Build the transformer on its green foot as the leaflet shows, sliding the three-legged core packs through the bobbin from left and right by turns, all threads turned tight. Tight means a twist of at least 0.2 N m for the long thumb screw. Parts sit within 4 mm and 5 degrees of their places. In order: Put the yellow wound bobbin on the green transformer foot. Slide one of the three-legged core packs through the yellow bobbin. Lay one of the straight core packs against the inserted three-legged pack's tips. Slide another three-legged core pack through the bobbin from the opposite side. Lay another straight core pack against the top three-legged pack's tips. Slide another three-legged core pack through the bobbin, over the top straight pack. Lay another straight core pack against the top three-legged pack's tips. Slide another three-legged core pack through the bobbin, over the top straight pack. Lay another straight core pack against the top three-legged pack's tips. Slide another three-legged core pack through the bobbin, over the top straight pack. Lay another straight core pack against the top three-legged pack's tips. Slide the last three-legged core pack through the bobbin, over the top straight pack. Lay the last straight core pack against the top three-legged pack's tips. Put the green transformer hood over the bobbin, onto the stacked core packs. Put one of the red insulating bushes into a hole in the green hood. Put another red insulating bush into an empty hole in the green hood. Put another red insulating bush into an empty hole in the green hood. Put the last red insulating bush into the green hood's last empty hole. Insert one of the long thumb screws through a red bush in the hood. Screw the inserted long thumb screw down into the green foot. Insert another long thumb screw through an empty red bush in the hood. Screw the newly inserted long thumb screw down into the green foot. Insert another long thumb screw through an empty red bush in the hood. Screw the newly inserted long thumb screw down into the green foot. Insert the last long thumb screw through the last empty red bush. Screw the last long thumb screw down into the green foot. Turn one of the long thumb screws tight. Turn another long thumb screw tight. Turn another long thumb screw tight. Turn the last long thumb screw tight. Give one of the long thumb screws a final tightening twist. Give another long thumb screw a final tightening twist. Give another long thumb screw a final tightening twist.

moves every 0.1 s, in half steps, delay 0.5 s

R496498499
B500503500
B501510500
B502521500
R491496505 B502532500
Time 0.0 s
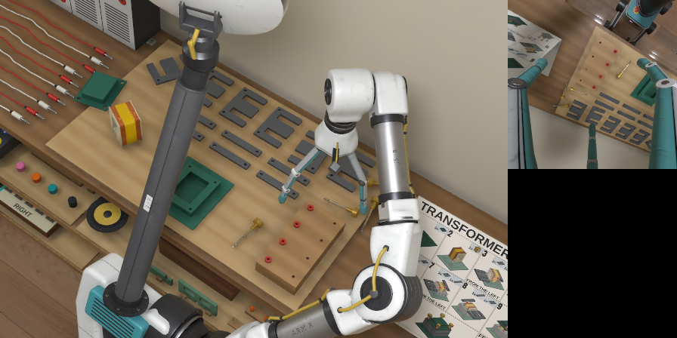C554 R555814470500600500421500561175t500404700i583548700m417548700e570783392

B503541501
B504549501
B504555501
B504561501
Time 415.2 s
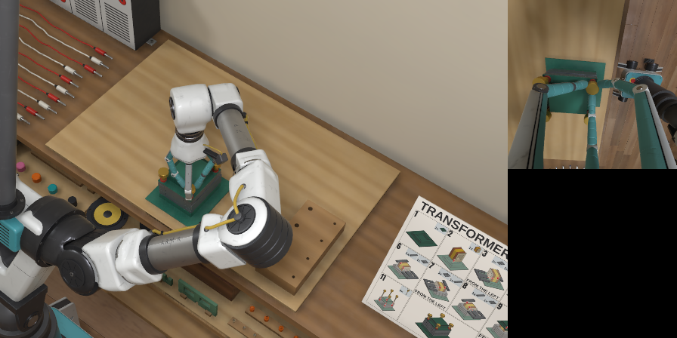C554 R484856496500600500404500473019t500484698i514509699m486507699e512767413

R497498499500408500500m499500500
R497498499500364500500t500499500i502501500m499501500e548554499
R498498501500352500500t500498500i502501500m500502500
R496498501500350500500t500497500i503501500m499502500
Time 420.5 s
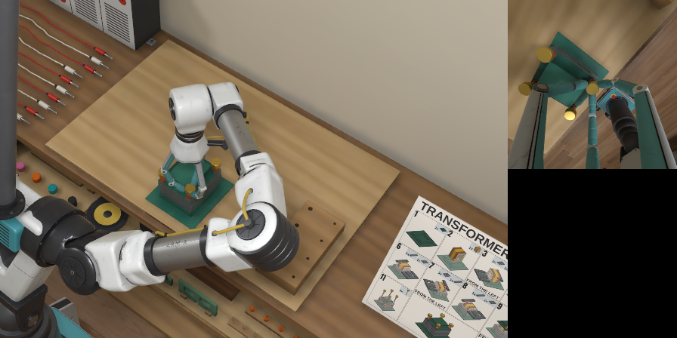C554 R484857496500600500434500425019t500484699i514509699m487508699e516772414

R497496499500626500500t500509497i487492495m512492495
R497496499500540500500t500503499i496498499m503498499
R497496499500446500500t500499500i501500500m499500500e523526499
R497498499500382500500t500499500i501501500m499501500
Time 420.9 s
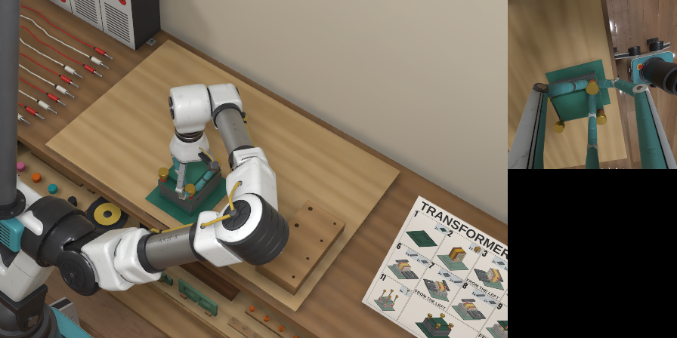C554 R484857496500600500400500505019t500484699i514508699m487508699e510765413

R500498500500358500500t500499500i502500500m499502500e547556501
R498498501499352498500t500498500i502501500m499502500
R498498501499350498500t500494500i506503500m495503500
R497498499500350500500m495503500e533548504
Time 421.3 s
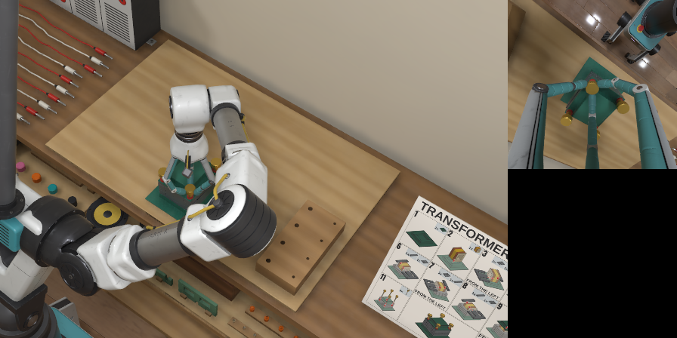C554 R484856496500600500408500540022t500482699i514509699m485507699e507761412

R496498499500350500500t500496500
R497498499500350500500e529546505
R496496499499350498500
R496496499499350498500e525540506
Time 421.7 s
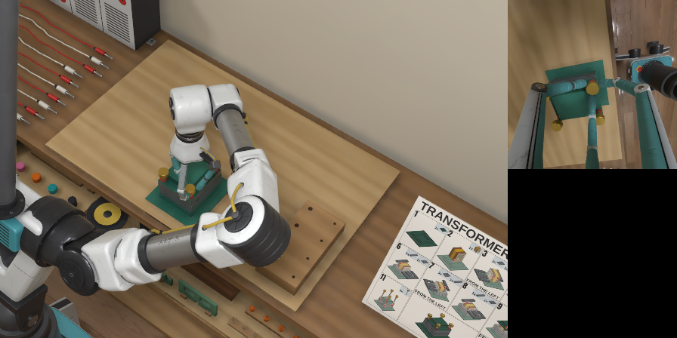C554 R484856496500600500410500456029t500479699i518511699m482510699e514769413

R496496499500352500500
R498498501498352501500
R500498500500350500500e520538502
R498498501500350500500
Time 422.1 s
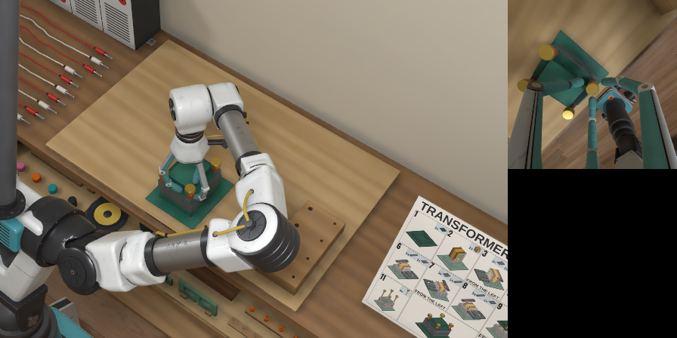C554 R484856496500600500478500402037t500475699i522513699m479512699e519776414

R496498499500350500500
R496498499500350500500e516532503
R496496499500350500500
R498498501500350500500e516536505
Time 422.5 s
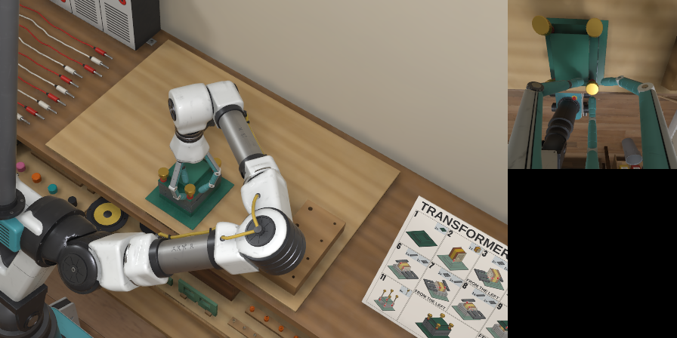C554 R484856496500600500563500422037t500475699i522513699m479512699e522781416

R498498501500352500500t500503500i497498500m502499500
R498498501499350498500t500508500i493495500m507496500
R498496501499350498500t500501500i498498500m502499500e512526504
R497498499499350498500t500507498i491495497m510495497
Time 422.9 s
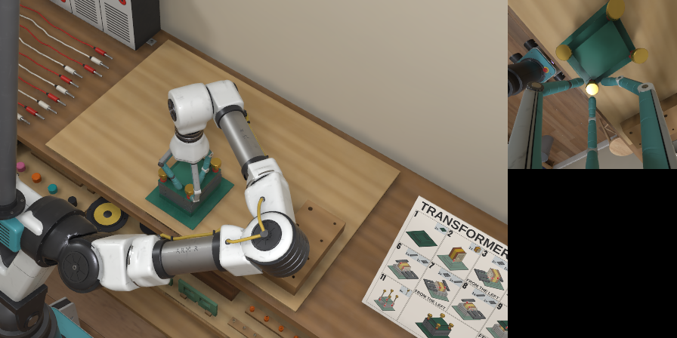C554 R484856495500600500600500501037t500475699i522513699m479512699e524786417

R497498499498362501500t500504500i497498500m503499500
R496498499498406501500t500503501i497499501m502498501
R496496499500452500500t500501500i496496499m503498500
Rt500508496i488491494m512493495
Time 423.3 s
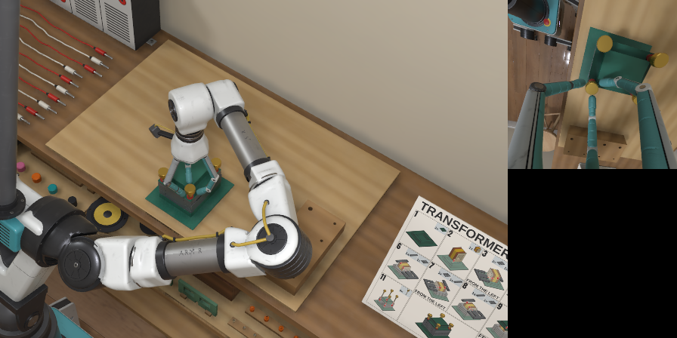C554 R484856496500600500562500579026t500480699i517509699m483510699e526789418

R497498499t500514494i481487491m520490491
Ri482488492m520491492
R497496499500512500500t500508498i489491496m513495496e501508497
R497496499500554500500t500507498
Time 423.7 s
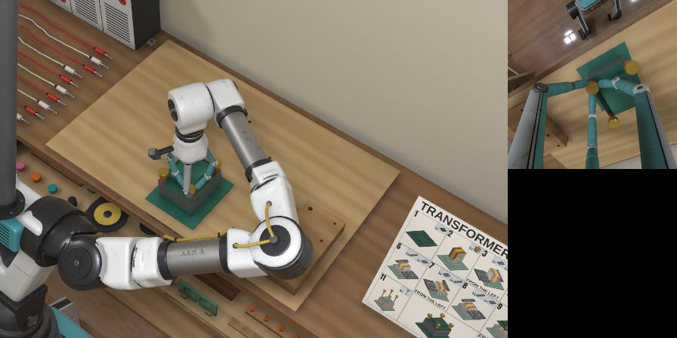C554 R484856496500600500504500600022t500482700i515509700m485508700e527791419

R497496499500602500500i489491495e496496495
R496496499500634500500i487492495
R496498499500646500500
R496496501500648500500e492484490
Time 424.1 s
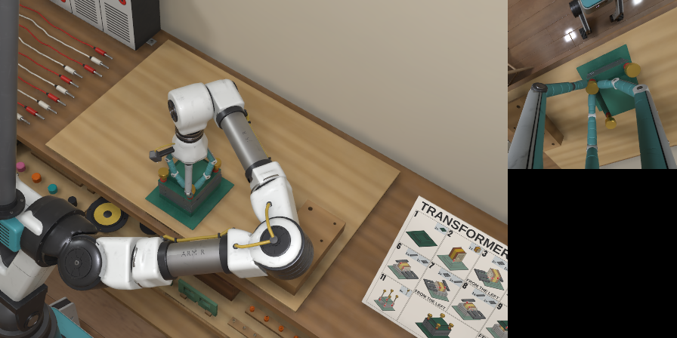C554 R484856496500600500504500600019t500483698i514509699m486507699e527792419

R496498501500650500500t500508497i485493494m511493495
R496498501500650500500t500510497i483492493m514491494e492486490
R496496501502650499500t500508498i487494495m511493496
R496496501502650499500i487493495m512494495e490484489
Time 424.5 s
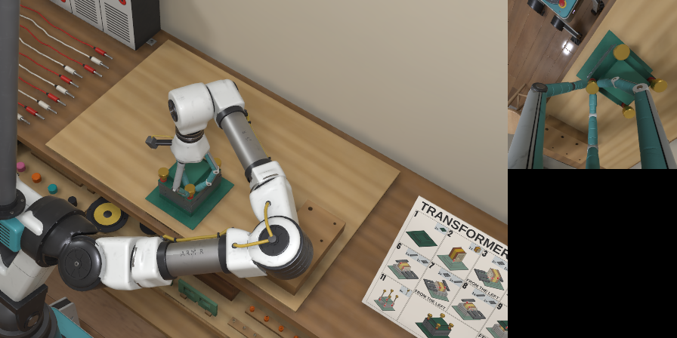C554 R484856495500600500566500575020t500483698i515508699m487509699e526789418

R496496501500650500500t500510497i485491494m515492494
R496496501500650500500t500512496i483490493m517491493e490482491
R498496501500650500500t500512496i481489492m518490492
R496496501501650497500
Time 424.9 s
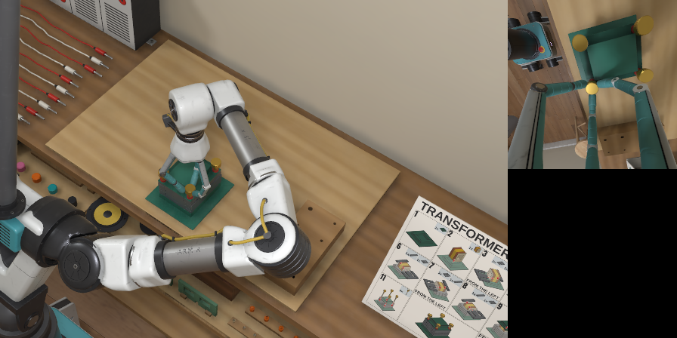C554 R484857495500600500600500495020t500483698i514508698m487508699e524785417

R498496501501650497500e484476491
R499496503500650500500
R498496501500650500500
R498496501500650500500e482474489
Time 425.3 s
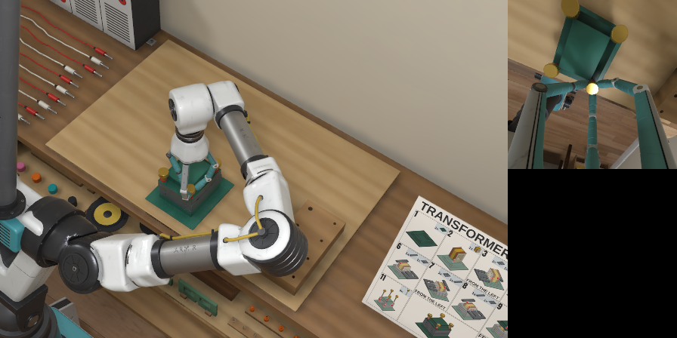C554 R484857495500600500558500419019t500483698i514508698m487508698e522781416

R498496501499648498500
R498496501502648499500
R500496500502650499500e475468489
R500496500502650499500
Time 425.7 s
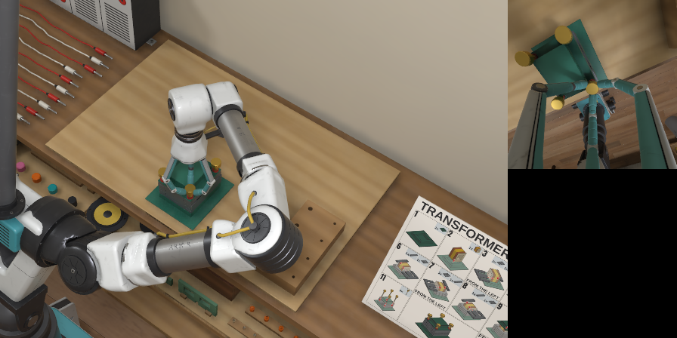C554 R484857495500600500473500404019t500484698i514508698m487508698e518775414

R498496501500650500500
R497496499500650500500e463458496
R497496499500628500500t500508498i486493495m512492495
R499496498500540500500t500503499i496498499m503498499
